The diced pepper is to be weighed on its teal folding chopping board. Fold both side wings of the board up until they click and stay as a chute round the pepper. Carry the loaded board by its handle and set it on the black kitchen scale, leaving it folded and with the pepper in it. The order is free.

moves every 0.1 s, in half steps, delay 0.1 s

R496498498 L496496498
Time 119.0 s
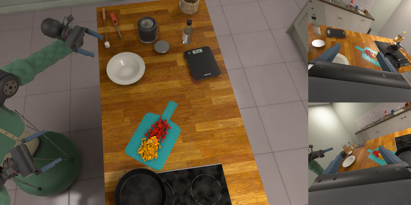C566 R407719306583508555551526418110e340799187 L437725424592531476479485403110e368811505

R496494498 L496492498
R496484498e501492503 L496482498e498488499
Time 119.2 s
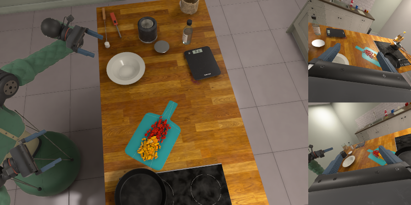C566 R407719306583509555551526418110e340799187 L437725424592532476479485403110e368811505

R496470498e499478502 L496470498e498476499
R496456498e499464502 L496456500e498464499
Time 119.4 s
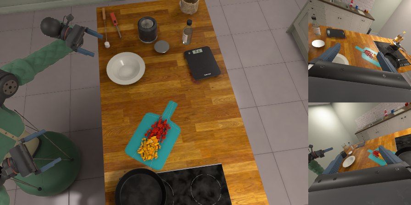C566 R407717306583509555551526418110e340798187 L437723424592532476479485403110e369809505

R496448498e502456501 L496448500e499452502
R496442498e506452502 L496442498e500446504
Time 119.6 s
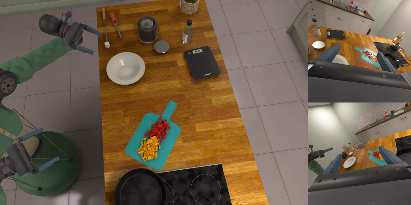C566 R407712306583508555551526418110e340794187 L437718424592531476479485403110e369805505

R496444498e504452502 L496444498e501446503
R496452500e501458503 L496450498e500456500
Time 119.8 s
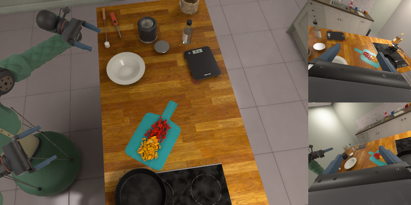C566 R407706306583508555551526418110e341788187 L437712424592531476479485403110e369799506

R496456500e499462502 L496454498e498460499
R496456498e499464502 L496454498e498460499
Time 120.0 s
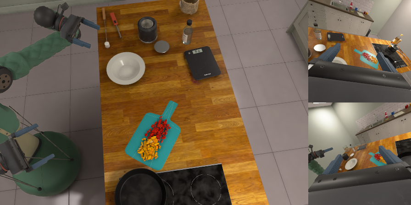C566 R407701306583509555551526418110e341783187 L437707424592532476479485403110e369794506

R496452498e501460503 L496452498e497458501
R496448498e501458503 L496448498e499454502
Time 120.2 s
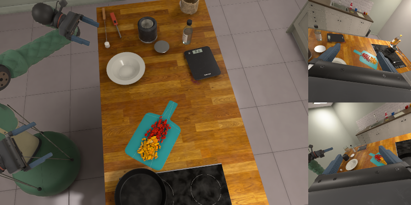C566 R407697306583509555551526418110e341779187 L437703424592532476479485403110e369790505

R496450498e501458503 L496450498e497456501
R496456498e499462502 L496454500e498460499
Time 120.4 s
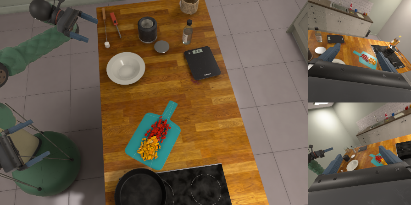C566 R407691306583508555551526418110e341773187 L437698424592531476479485403110e369784506

R496456498e499462502 L496454498e498460499
R496458498e499464502 L496456498e496462498
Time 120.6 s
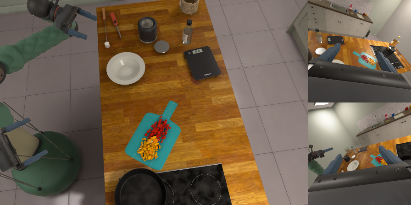C566 R407687306583509555551526418110e341769187 L437693424592532476479485403110e369780506

R496464498e497472503 L496464498e495472496
R496476500e497484503 L496476500e495484496
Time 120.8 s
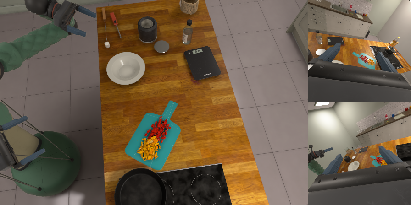C566 R407683306583509555551526418110e340764187 L437689424592532476479485403110e369775505

hold
L496496498
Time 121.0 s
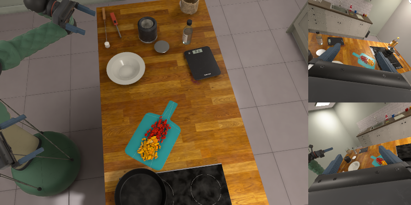C566 R407681306583509555551526418110e340762187 L437688424592532476479485403110e368773505

hold
hold
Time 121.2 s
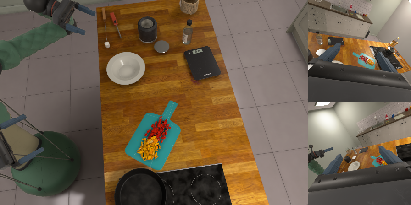C566 R407681306583509555551526418110e340762187 L437688424592532476479485403110e368774505

hold
hold
L498494499
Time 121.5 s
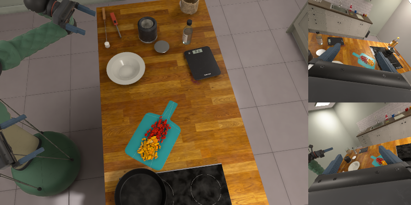C566 R407681306583509555551526418110e340762187 L437688424592532476479485403110e368773505

L503494497498500499500
L512494496494498500500
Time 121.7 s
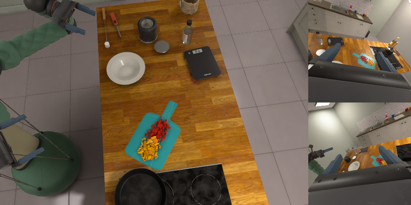C566 R407681306583509555551526418110e340762187 L438687424592531476479485403110e368773505

L519494495492496499500
L527494492490496498500
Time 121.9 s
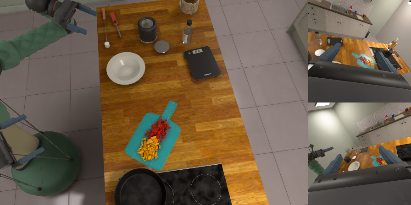C566 R407681306583509555551526418110e340762187 L440687424592531476480482404110e369773505

L534494492488496497500
L542494492486496498500
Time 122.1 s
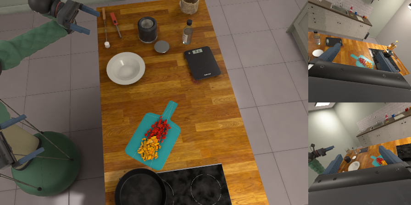C566 R407681306583509555551526418110e340762187 L443687423593529476482479404110e369772505

R496496498 L550496490484494498500
L555498488482492497500
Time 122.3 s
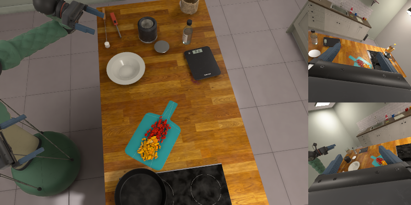C566 R407681306583509555551526418110e340762187 L448687422593528476483474405110e370772505

L562500487480492496500
L569502486478492495500
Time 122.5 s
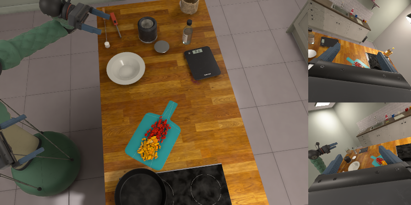C566 R407681306583509555551526418110e340762187 L455687421594525477486468406110e371771505

L574506483478492495500
L577510482478492495500
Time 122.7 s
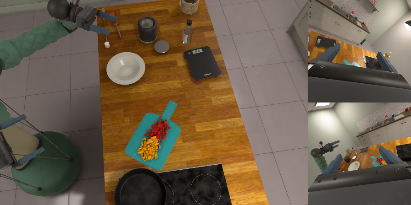C566 R407681306583509555551526418110e340762187 L463688419595522478488460409110e372770504

L581516482476492494500
L587522480477494493500e516494494
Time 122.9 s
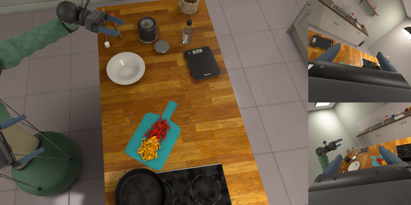C566 R407681306583509555551526418110e340762187 L472690417596519479490453412110e373769504

L587528478480494491500e515490495
L592532478480496490500e515488495
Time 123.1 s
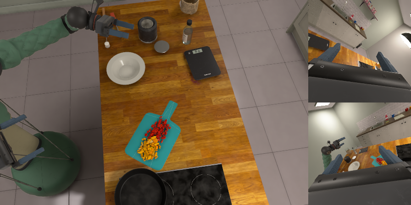C566 R407681306583509555551526418110e340762187 L482693415597515480491446416110e375769503

L596532477482498486500e519492491
L598526478484502480500e523496486
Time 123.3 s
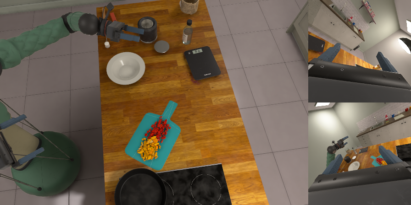C566 R407681306583509555551526418110e340762187 L492697413598510481490441420110e377768503

L595518479490506476500e527500481
L591508480496508472500e532506476
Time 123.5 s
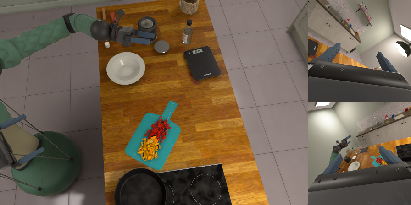C566 R407681306583509555551526418110e340762187 L503699411598501479485438423110e378767502

L583500478502512468500e534510471
L575496475507514468500e535512467
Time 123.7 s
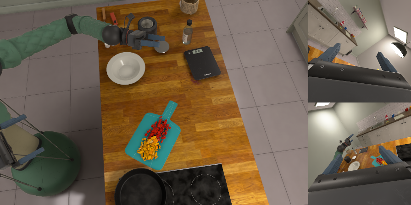C566 R407681306583509555551526418110e340762187 L513701409597491476476439424110e381767500

L568496472511516468500e539512464
L562500465516518468500e540514462
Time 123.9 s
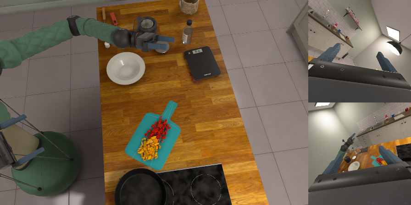C566 R407681306583509555551526418110e340761187 L521701406594482471466445424110e384768497

L556508459520518467500e542510461
L550514454522520468500e543506459
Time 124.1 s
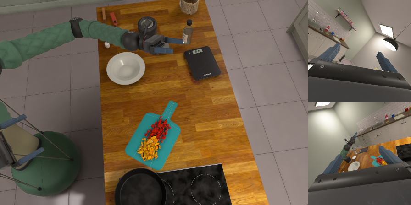C566 R407681306583509555551526418110e340762187 L528701402589473463454454424110e388769494

L545524445524522469500e544504458
L537532442527524472500
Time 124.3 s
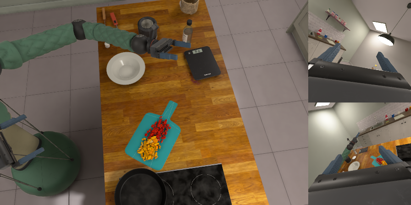C566 R407681306583509555551526418110e340761187 L534704397582466454444467424110e391769491

L531544437530526476500
L524552437532528476500
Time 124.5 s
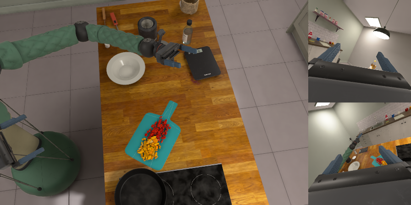C566 R407681306583509555551526418110e340761187 L538708390574464443435481427110e395769487

L520560437533530479500
L515568439536532481500
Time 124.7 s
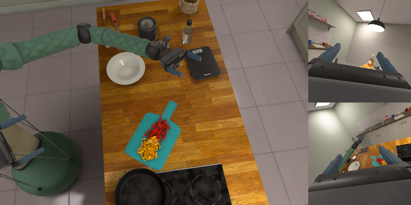C566 R407681306583509555551526418110e340761187 L541714384565465432426494432110e399768484

L509576443537532483500e545488456
L502580449538532486500e543492453
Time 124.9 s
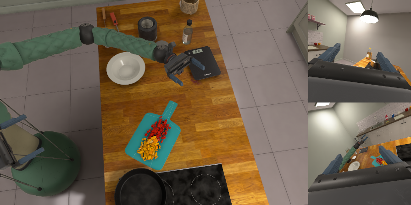C566 R407681306583509555551526418110e340761187 L543722377554471421419508442110e403766480

L498584454540532488500
L494580467539532490500
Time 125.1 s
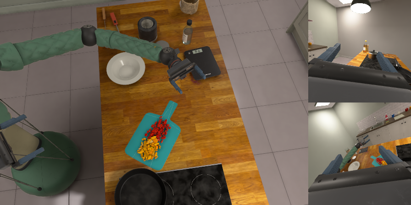C566 R407681306583509555551526418110e340761187 L543732372543480412414520453110e407765477

L492584477540532493500
L490580487538530497500
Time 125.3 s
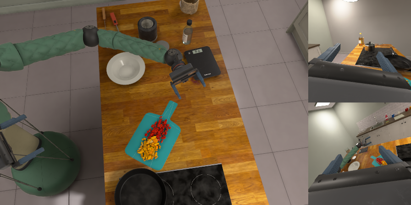C566 R407681306583509555551526418110e340761187 L543741369532492406410528467110e410763474

L486580496539532499500
L484576506539530501500
